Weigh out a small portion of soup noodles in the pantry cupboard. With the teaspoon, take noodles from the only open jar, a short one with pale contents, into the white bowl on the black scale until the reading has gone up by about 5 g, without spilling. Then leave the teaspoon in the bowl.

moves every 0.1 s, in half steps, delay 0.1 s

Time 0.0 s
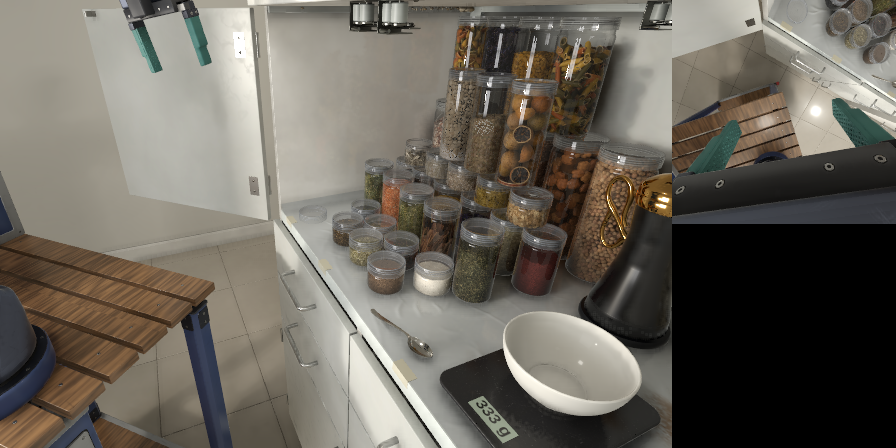C527 R432519441519598507590486458110e311449377

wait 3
R500502500
R502506500502500502500e499502508
R502508502e499502512
R502510502504500504500e500502516
R504512502504500504500e500502518
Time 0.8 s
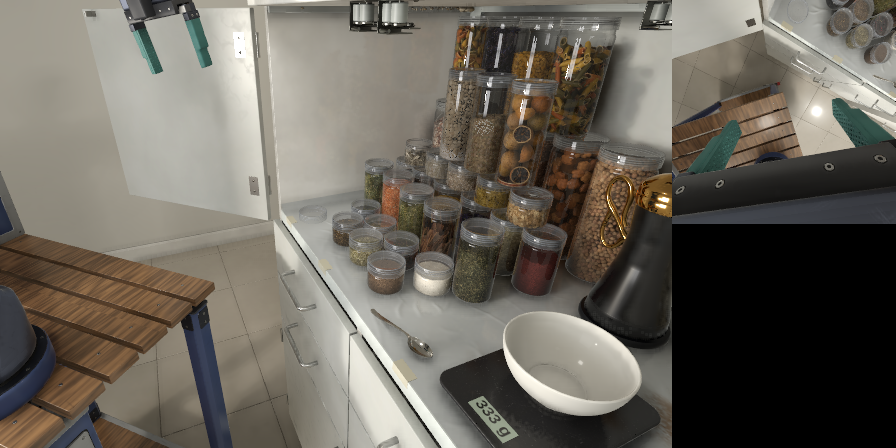C527 R432520441518598508590487458110e310449379

R506516499507502505500e500504522
R506518501507502505500e500504524
R506520501507502505500e501504528
R508522501509502505500e501506530
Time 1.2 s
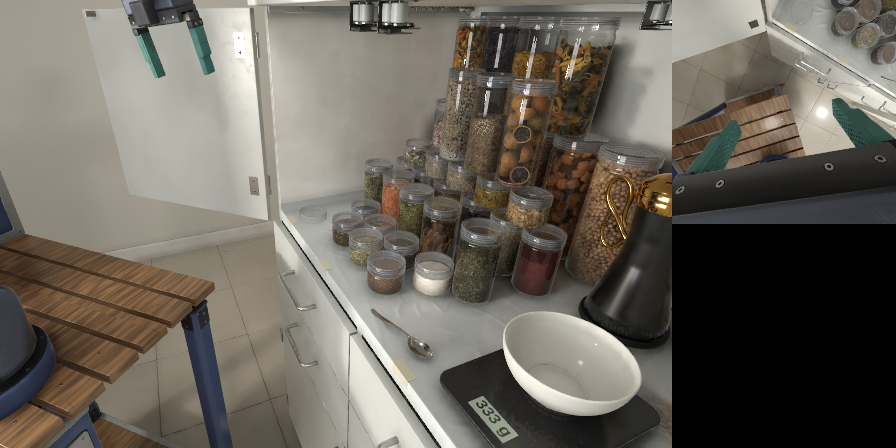C527 R433523441516598511590490457110e311450382

R510524501509502505500e501506534
R512524501511502505500e504506536
R514526503511502505500e506506540
R516528502513502505500e506508544
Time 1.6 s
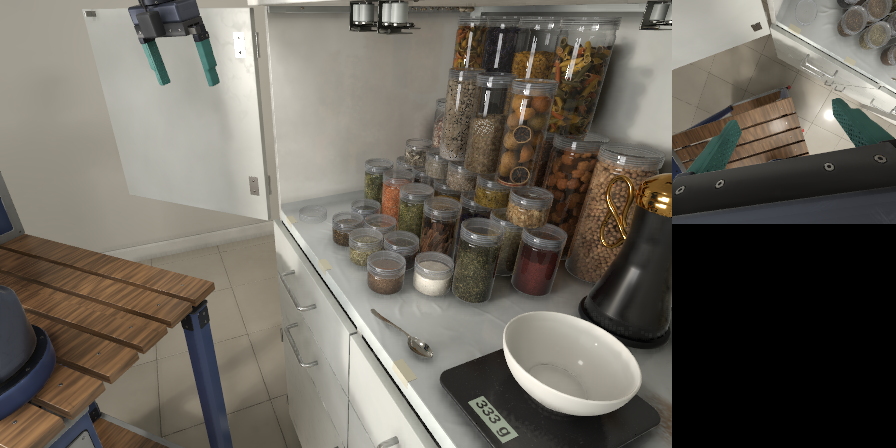C527 R434527441513598517589496455110e311451389

R520528500513504505500e509508545
R522530500515504505500e511508547
R524530500514506503500e515510549
R528532497516506502500e517510553
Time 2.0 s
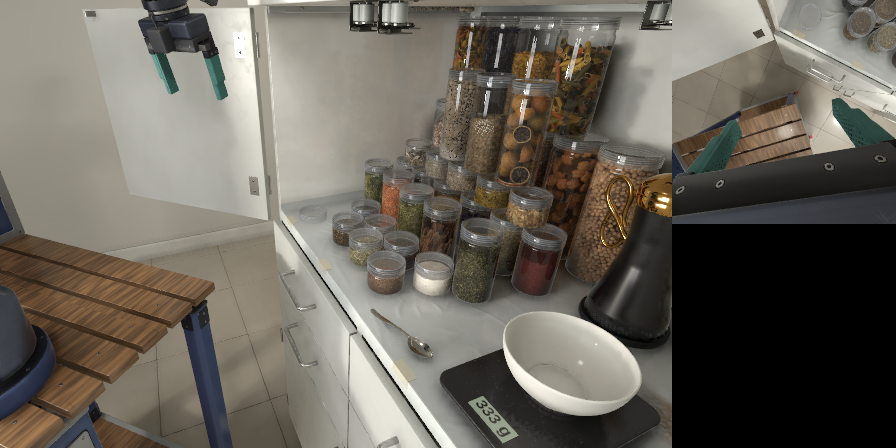C527 R438532442510596524588502453110e313453397

R530530497516506502500e520510554
R536530494516506500500e524510556
R537532492516508498500e526512556
R541532490518510498500e528512557
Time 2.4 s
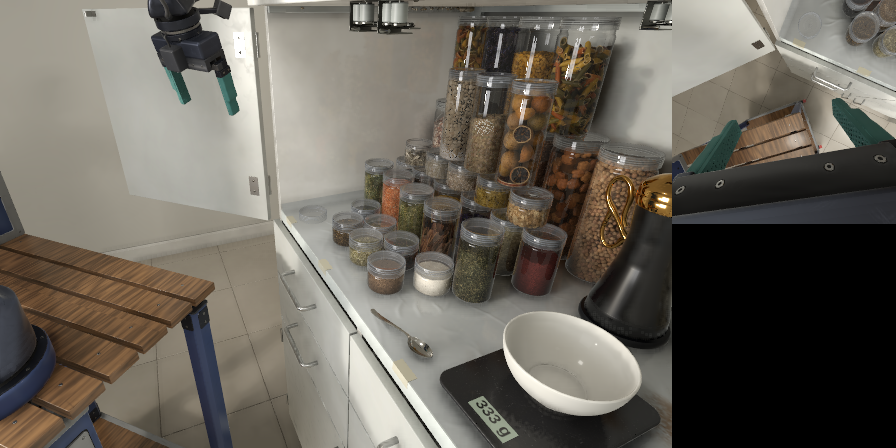C527 R443538441510594533587508451110e317454407

R543532488518510496500e532512557
R547530483518510496500e536512557
R548530481516512494500e540512556
R552530477515514492500e544514556
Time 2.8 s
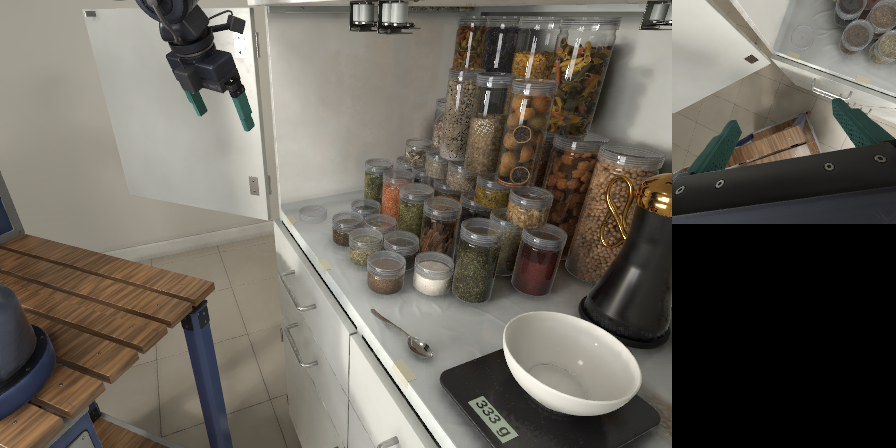C527 R451543439514590542584512447110e323456416

R554530474515514492500e546514554
R555530470515514490500e550514553
R557528464515514490500e551514551
R556528460515516488500e553514549
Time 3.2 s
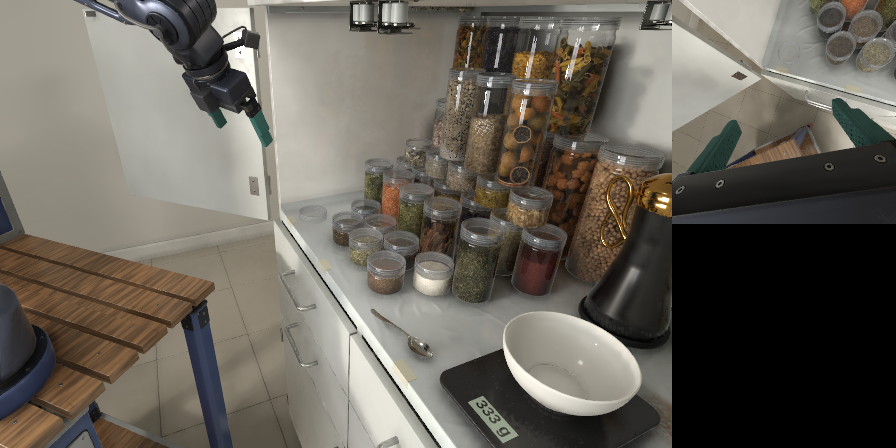C527 R459548435521585548580513442110e329458423

R556526456513516487500e555514545
R556528454511518487500e557514542
R555526450509518487500e558514540
R553526446509518487500e560514536
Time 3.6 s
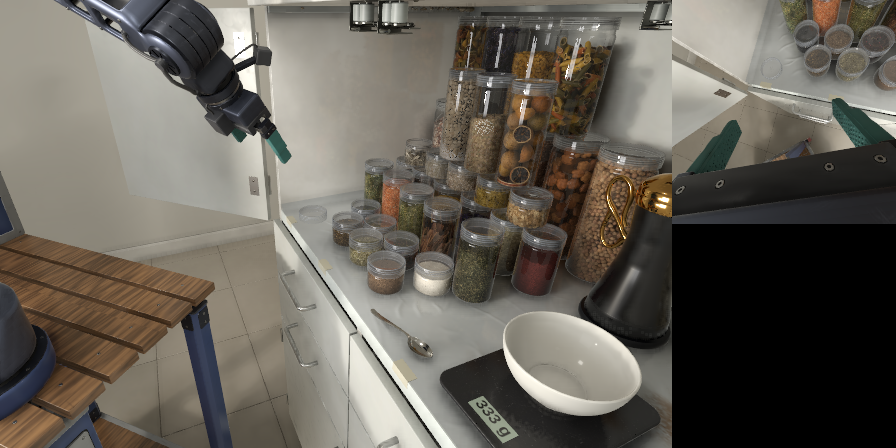C527 R469553428531579552575513435110e339460431

R550524443507518485500e560514534
R548522441507518485500e558514532
R544522439505518487500e557514528
R542522439505518487500e557512524
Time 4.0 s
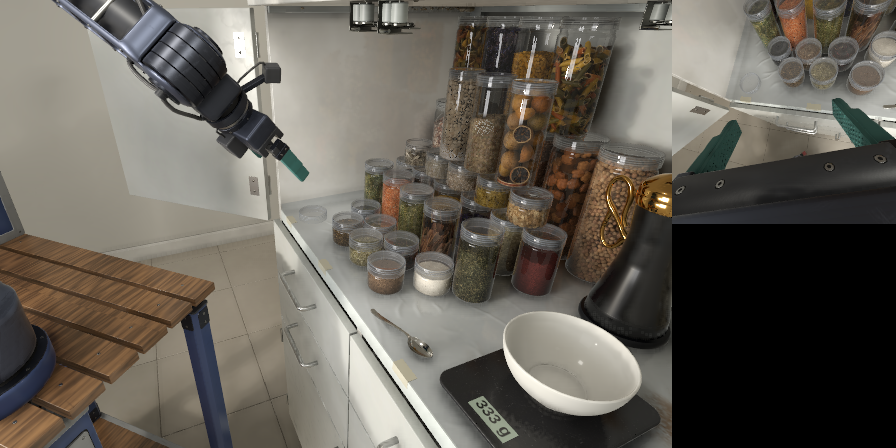C527 R479558417545573552568510427110e352463438

R540520440503518488500e557512522
R536518438503518488500e554512519
R532518440501518488500e552512517
R528516441501516488500e548512515
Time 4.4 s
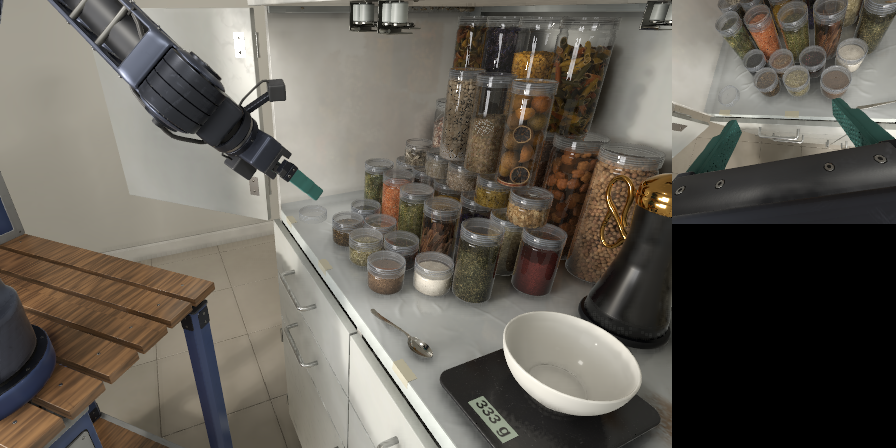C527 R485561408554569548561507421110e359464441

R525516445499516490500e546510513
R523514445499514492500e543510510
R519512452499514492500e539508508
R518512456499512492500e537508506
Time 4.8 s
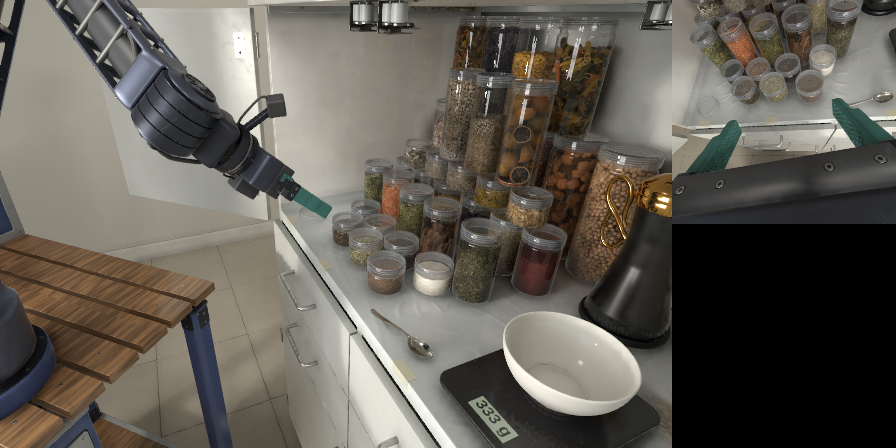C527 R490563398562565543554504416110e368466443

R512510461499512494500e531508505
R510508465499510494500e527506505
R509506469500508496500
R506506477498506496500
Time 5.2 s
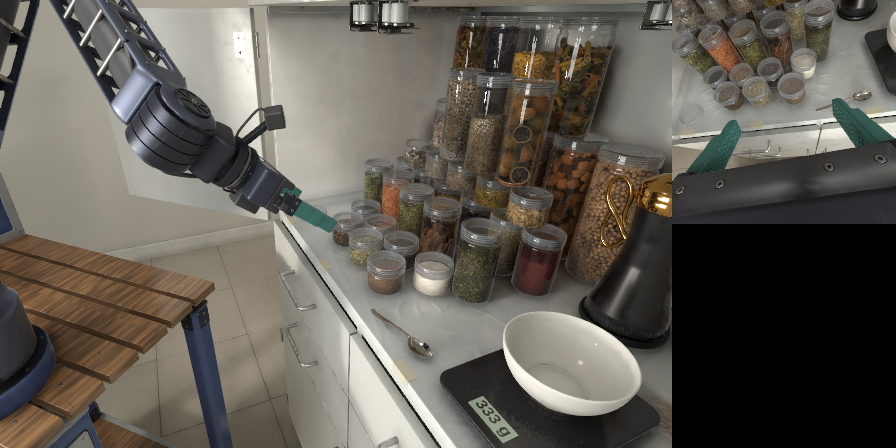C527 R492565390568562538548501412110e375467444

R504504481
R503502490
hold
hold
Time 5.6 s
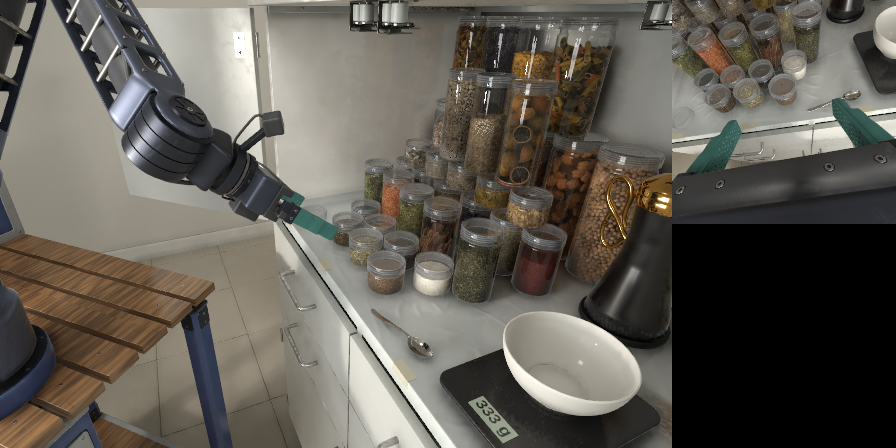C527 R493566387570562536546500411110e376467444

hold
R502504500498498500500
R506508497494492501492
R514516495486484503500
R519522492479476506486e548508499
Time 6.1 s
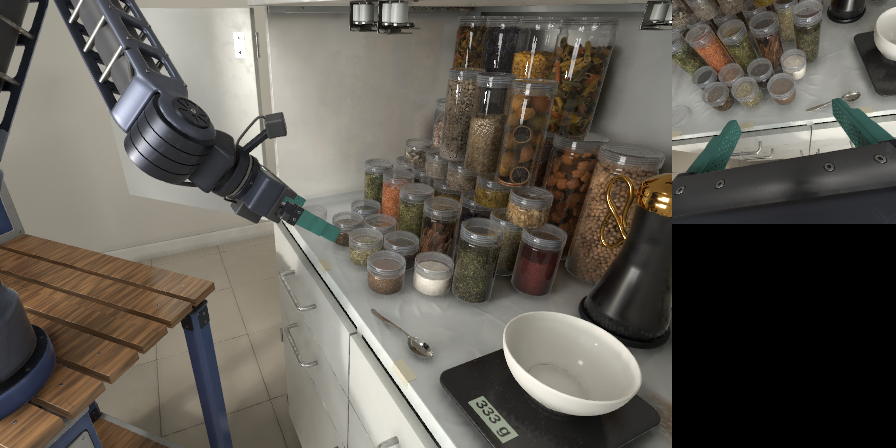C527 R494567387568563537549497413110e379467443

R521528494475470507500e557512502
R523530492473468507490
R525532491473468507500
R525532489471466509494
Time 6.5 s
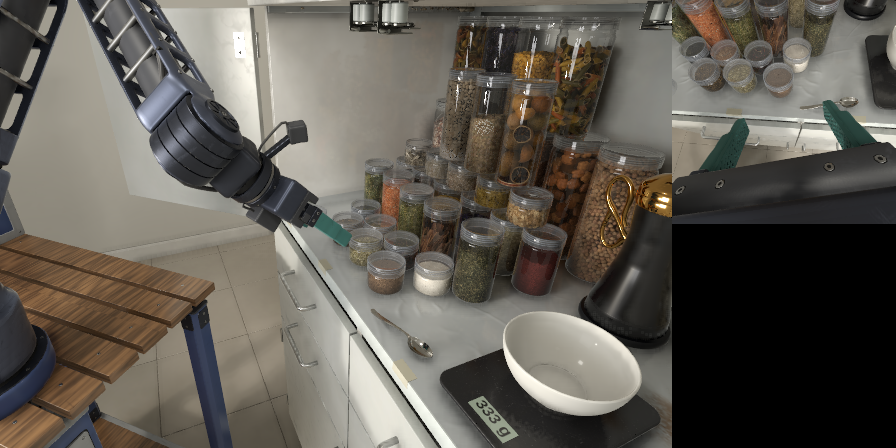C527 R498573386559572537565486425090e389470444

R525532489471466509500
R525532489471466509494e558528512
R525532489473468507500e554532517
R525532489473468507494
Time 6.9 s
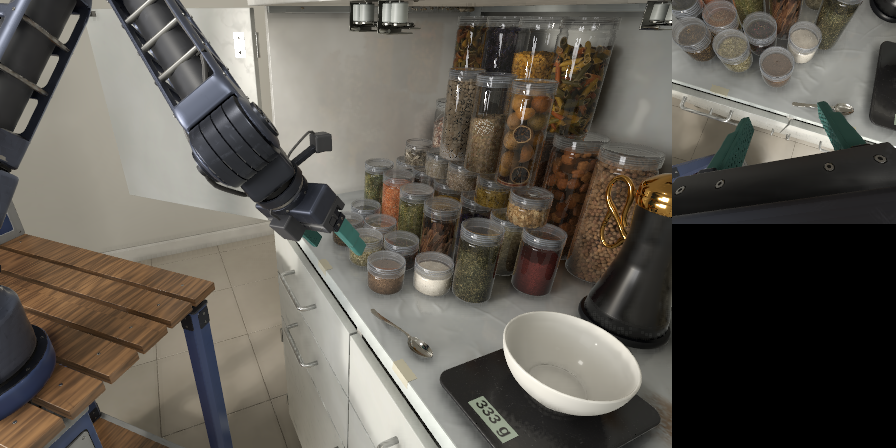C527 R503578384547581535579478443078e399474445

R525530487471466507500
R525530487471466509494
R525530487471466509500
R525532487471468507494
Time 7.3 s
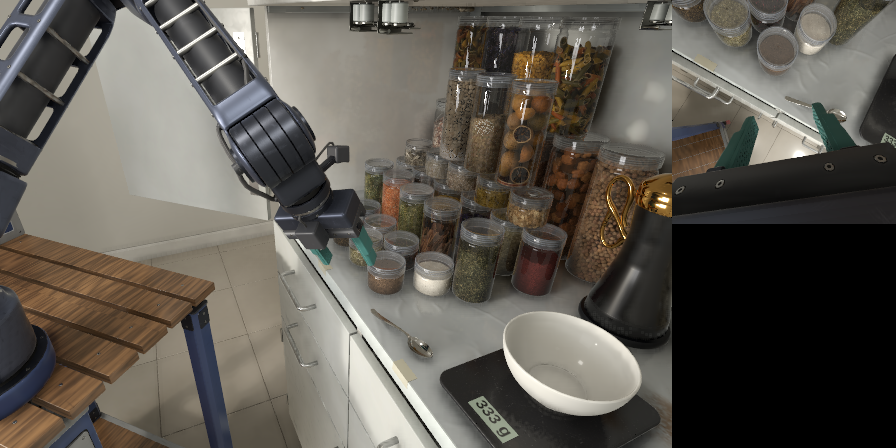C527 R507584382537588529590474464066e407480448

R527530487471466507500
R527530485471466507494e540546522
R527530487473466509500e540546522
R527530485473468507494e537548524
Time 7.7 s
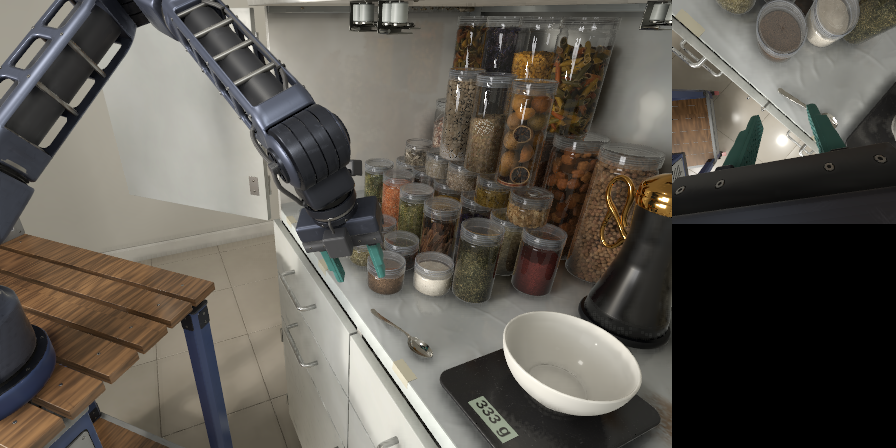C527 R511588380529593521595474485054e412485450

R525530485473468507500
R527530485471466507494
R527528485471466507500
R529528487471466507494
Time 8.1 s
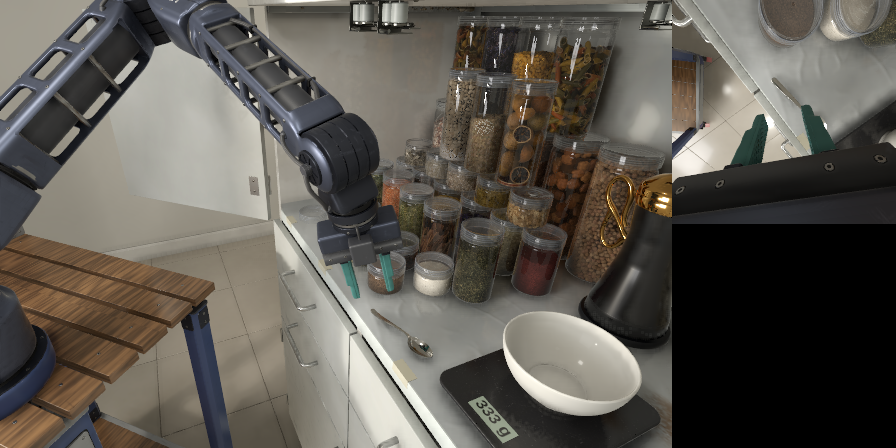C527 R516594377522597509597477508042e418493454

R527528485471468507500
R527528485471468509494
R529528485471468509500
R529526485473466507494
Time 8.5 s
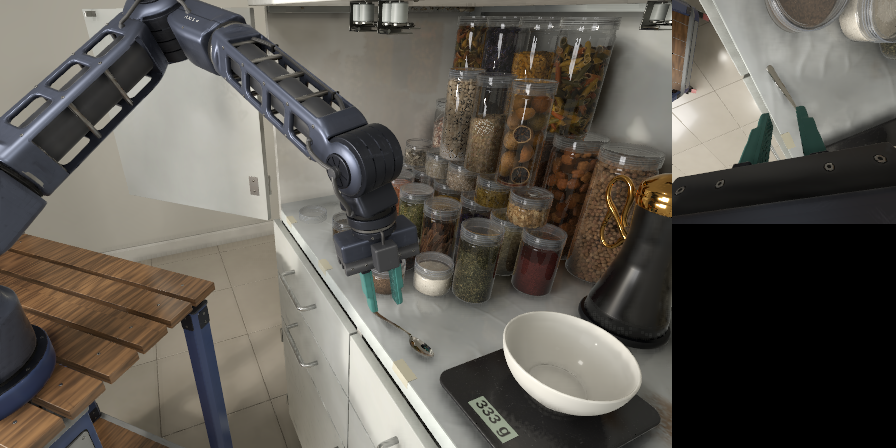C527 R520599375517599496594485531030e423501458

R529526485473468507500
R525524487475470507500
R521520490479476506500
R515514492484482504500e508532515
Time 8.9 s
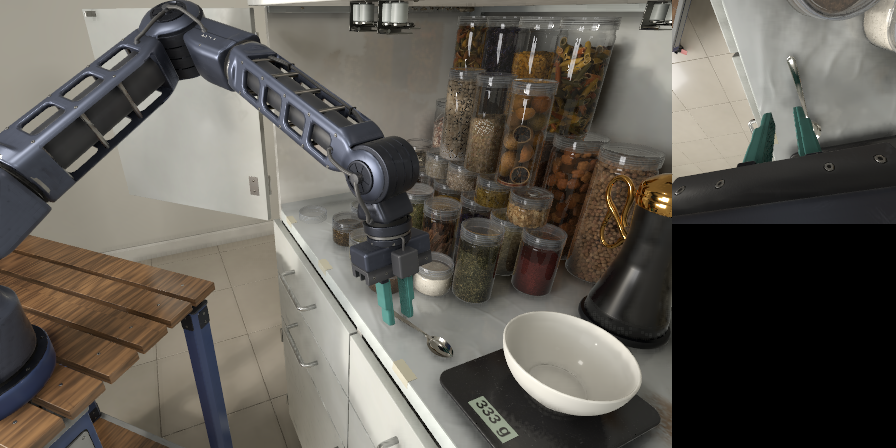C527 R526603372514597482586497551024e427510462

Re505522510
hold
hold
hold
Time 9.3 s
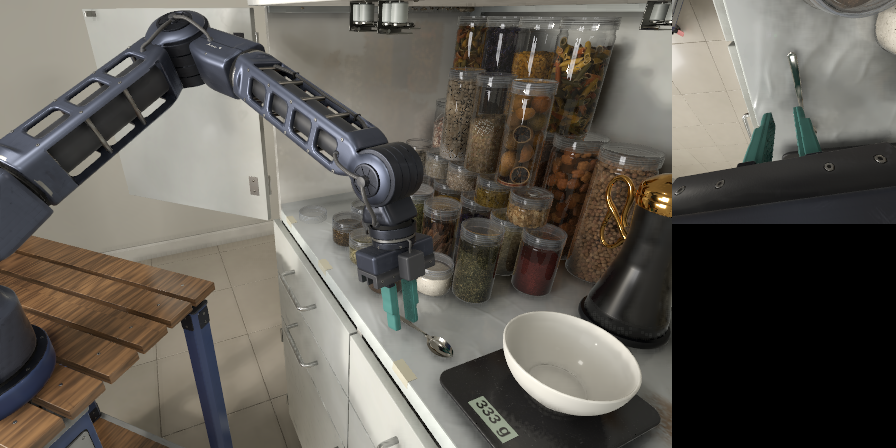C527 R527604372514597479584499555024e427513463

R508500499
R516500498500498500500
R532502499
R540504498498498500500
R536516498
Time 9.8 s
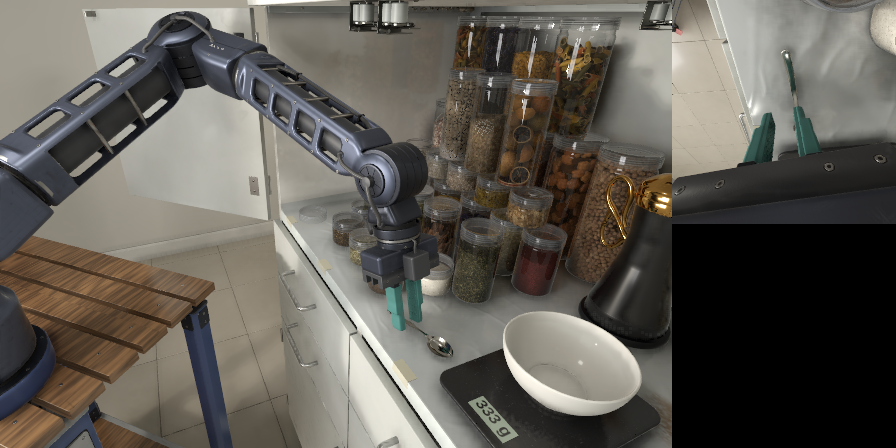C527 R529604372515597479583499556024e429514462

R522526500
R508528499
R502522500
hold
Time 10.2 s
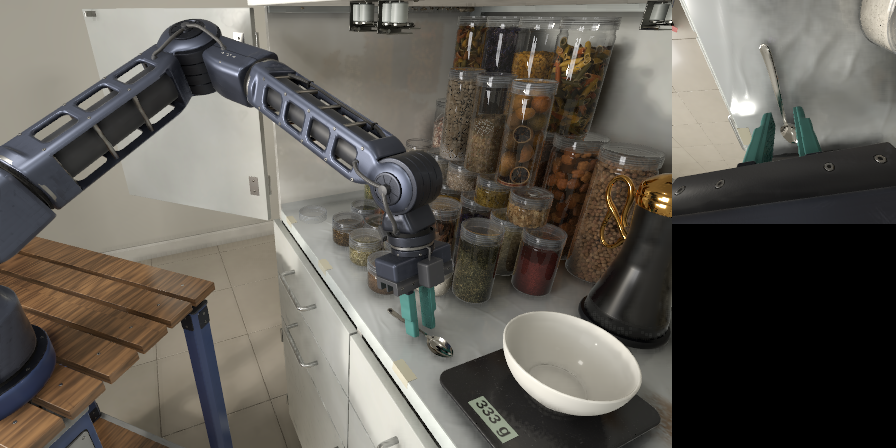C527 R534609371515597478583500556024e433517462

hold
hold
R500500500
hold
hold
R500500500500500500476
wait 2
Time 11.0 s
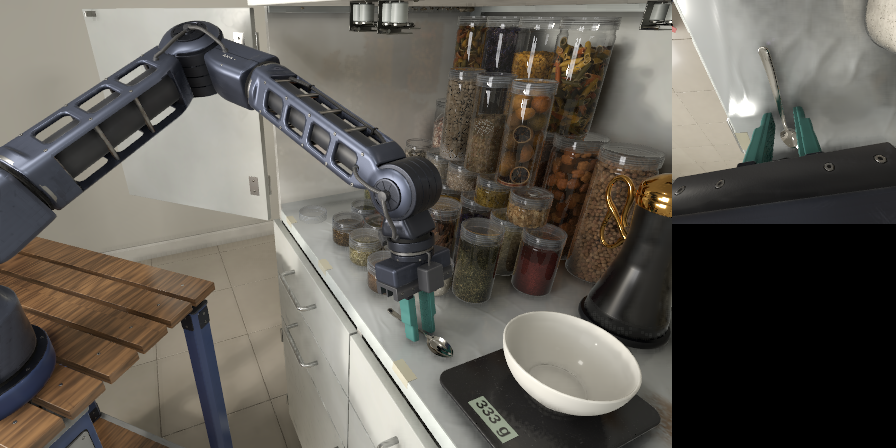C527 R534610371515597478583500556024e433517462

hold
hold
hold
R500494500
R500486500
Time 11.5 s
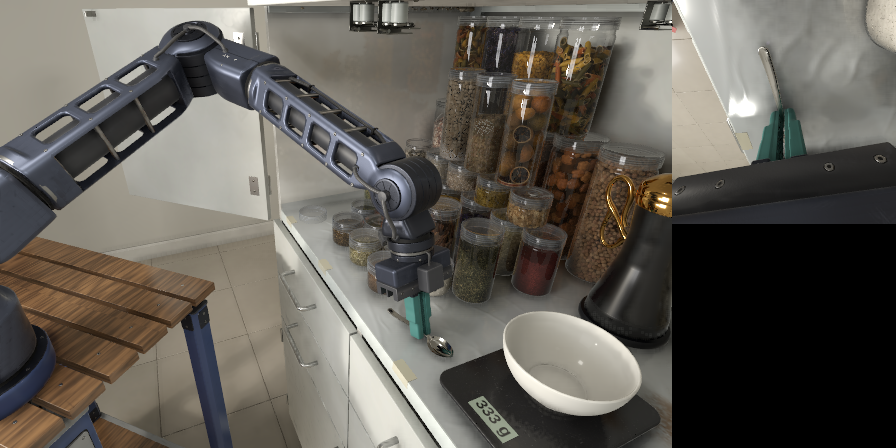C527 R534610371515597478583500556004e433517462

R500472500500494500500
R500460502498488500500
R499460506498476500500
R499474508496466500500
